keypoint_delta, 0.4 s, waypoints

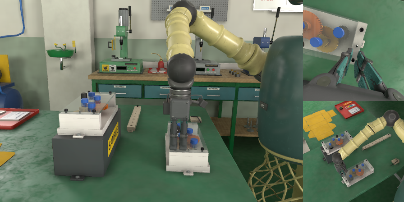R 88 328 770, 0 100 0, -8 0 -100, 16. Base. Camera 1271, 0 25 97, 100 -2 0

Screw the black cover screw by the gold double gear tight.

R499501505486500482513500519 B501500500
